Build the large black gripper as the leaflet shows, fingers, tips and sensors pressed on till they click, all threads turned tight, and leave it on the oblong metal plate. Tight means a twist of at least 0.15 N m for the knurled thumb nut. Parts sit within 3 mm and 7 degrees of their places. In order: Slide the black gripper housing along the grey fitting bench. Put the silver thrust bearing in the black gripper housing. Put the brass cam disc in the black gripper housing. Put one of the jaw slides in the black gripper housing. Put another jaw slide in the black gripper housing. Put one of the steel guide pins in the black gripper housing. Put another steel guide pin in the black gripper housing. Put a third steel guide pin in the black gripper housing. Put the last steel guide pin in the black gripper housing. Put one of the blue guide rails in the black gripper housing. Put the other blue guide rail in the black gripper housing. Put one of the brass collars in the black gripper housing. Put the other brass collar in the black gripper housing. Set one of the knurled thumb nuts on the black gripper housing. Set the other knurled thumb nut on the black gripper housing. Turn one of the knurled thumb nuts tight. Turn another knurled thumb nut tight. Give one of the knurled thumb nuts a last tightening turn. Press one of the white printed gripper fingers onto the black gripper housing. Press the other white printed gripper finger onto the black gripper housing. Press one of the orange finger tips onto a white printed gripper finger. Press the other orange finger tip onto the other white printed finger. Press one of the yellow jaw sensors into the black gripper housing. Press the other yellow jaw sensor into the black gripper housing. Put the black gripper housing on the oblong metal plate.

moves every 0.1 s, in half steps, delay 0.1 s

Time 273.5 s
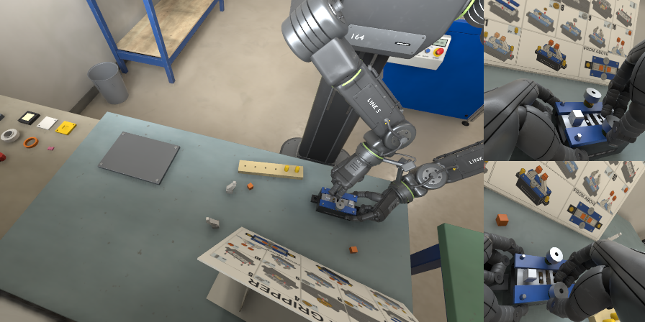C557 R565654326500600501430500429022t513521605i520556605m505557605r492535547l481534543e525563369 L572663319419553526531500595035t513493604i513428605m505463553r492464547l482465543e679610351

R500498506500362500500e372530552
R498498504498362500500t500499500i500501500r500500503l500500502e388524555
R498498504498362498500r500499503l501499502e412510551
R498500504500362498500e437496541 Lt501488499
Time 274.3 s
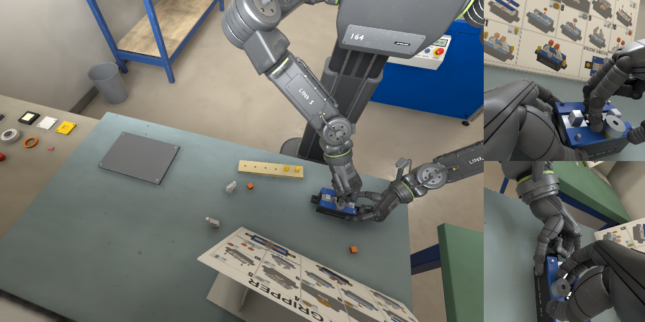C557 R565655327499600501563501423027t512519604i520559605m505559605r492533551l482534545e504563379 L572663318419553526531500595035t513493604i513428605m505463553r492464547l482465543e679610351

R502498504500472498500l500500503 Li501512500
R508500501498474498500r500500502e546464478 Lt501489500i501511500
R516502497496476500500e490534501 Lt500490500i500510500
R500498500498476500500r500500502l500500501e421620540 Lt501488499i501513499
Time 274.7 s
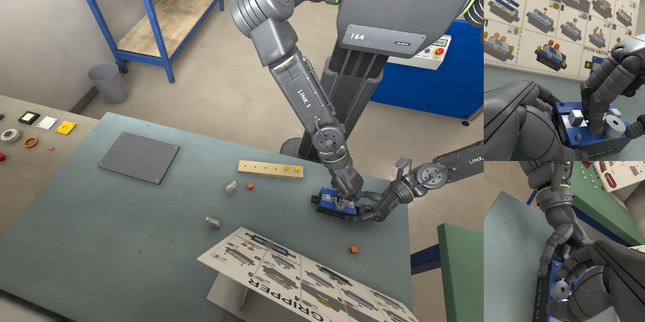C557 R566654327500600500576500435027t512519604i520559605m505559605r492533553l482533549e508559377 L572663319419553526531500595036t513493604i513427605m505463553r492464547l482465543e679610351

R489496507502474500500l501499501e418628549 Lt501483498i501518498
R481496508502472500500m501502501e443596541 Lt501478497i502522497
R488498505502468500500e476560522 Lt501480497i502520498
R496500504500446502500e497564508 Lt501482498i502517499
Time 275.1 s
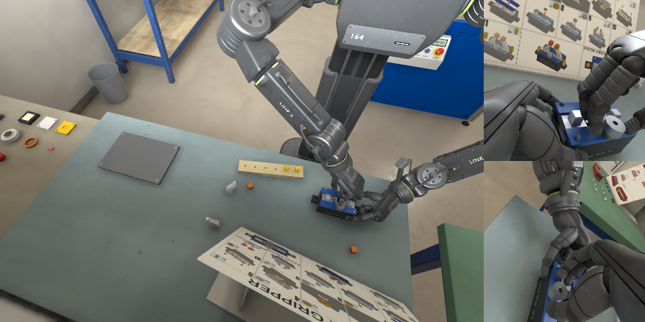C557 R565654327500600500585500447028t512519604i520559605m505559605r492533555l482533550e497576383 L572663319420553526531500595035t512493604i512428605m505463553r492464547l482465543e679610351

R502498504500416500500 Lt501485498i501515499
R500498504500390498500 Lt501487499i501513499
R500498504500374496500i500501500m500499499e567554459 Lt501489500i501512500
R502498504500388496500t500504500i500496500m500494499 Lt501490500i501511500
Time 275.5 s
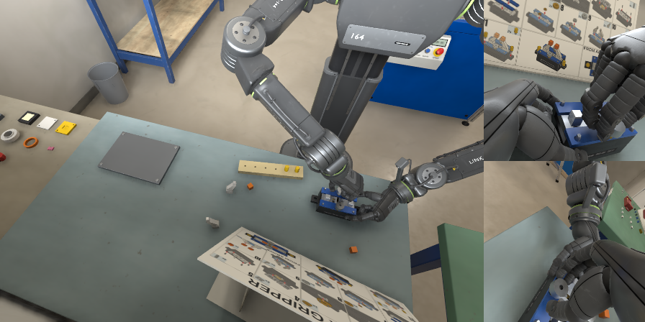C557 R564654327498600500600502493028t512519604i520559605m506559606r492533555l482533550e502587382 L572663319419553526531500595035t513493604i513428605m505463553r492464547l482465543e679610351

R504496502500416496500m500495500 Li501510500
R502496502500450500500t500504500m500496500 Lt501486499i501514499
Rt500504500i500496500 Lt501479497i502521498m500500501l500500501
Rt501509498i500496499m499496498r500501500 Lt501476496i502524497
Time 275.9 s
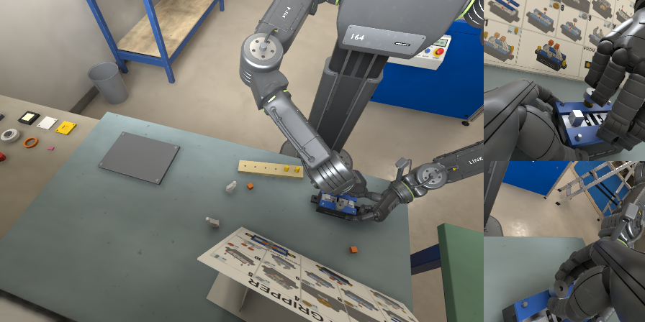C557 R565654327501600500592499538019t513523604i520555605m506554605r492533555l482533550e510589377 L572663319419553526531500595036t513493605i513428605m505463553r492464547l482465543e679610351

Rt502523491i499489496m499489495r500501498l500500498 Li502523497
R500500504t504534483i498484494m499483492r500500497 Lt501479497i502522497m500500499
R500498504500500500500t504529486i498486495m499485493 Lt501481498i501519498l500500499
R500498504500510500500t503527488m499486494r500500498l501500498 Lt501485499i501515499
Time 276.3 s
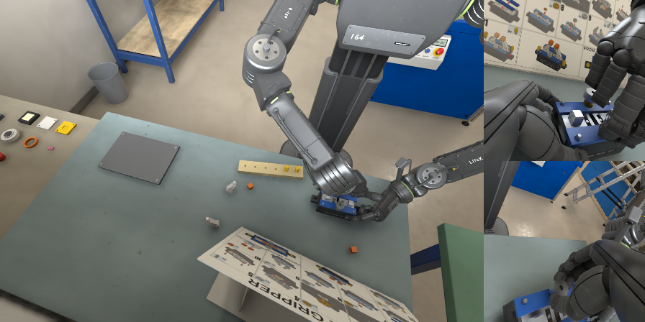C557 R565654327500600500592500540013t513527604i521553604m505552604r492533553l482533548e510589377 L572663319419553526531500595035t513493604i513428605m505463553r492464547l481465543e679610351

R500498504500548500500t502524490i497488496m500488495r500500498 Lt500487499i500512499
R500500502498590500500t502520492i498491497m501491496r500500498l501501498e437486539 Lt500489499i500511499
R498500502498620500500t501515495i498493498m501493498r500500498l500500498 Li501511500
R498500502498628500500t501511497i499496499m500495499r500500498l500500498e442440533 Lt501488499
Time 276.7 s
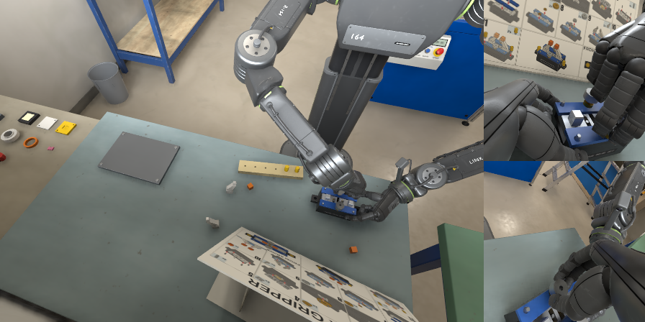C557 R565654327498600499600502500014t513526604i520553605m506552604r492534550l483533546e502586382 L572662319419553526531500595035t512493604i512427605m505463552r492464547l481465542e679610351

R500498502498618498500t500507498i499497499m500496499r500500498l500500498 Li501512500
R500500502498602496500t500505499m500497499r500501498 Lt501486499i501516499
R500500506500588494500t499505499i499497499l500501499e489470507 Lt502479497i502522497
R503500508500594496500t499507498i499496499 Li502523497
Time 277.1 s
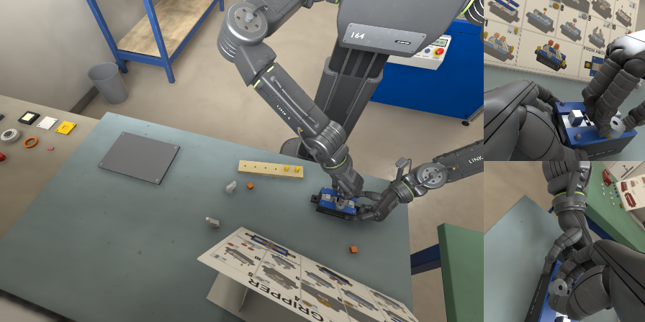C557 R565654327498600500580502440016t513525604i520554605m506553605r492534548l482533544e498574383 L572663319419553526531500595035t513493604i513428605m505463552r492464547l481465542e679610351

R500500504500610498500t500511497i499494499m499495498r499501499 Lt501480498i501520498
R500498500496626500500t503512496m499492497l500501499 Lt501482498i501517498
R500496498494636500500t504514496i499493498m499490496e529576490 Lt501485499i501514499
R500498498494640500500t504513496r500501499e552550468 Lt501487499i501513499
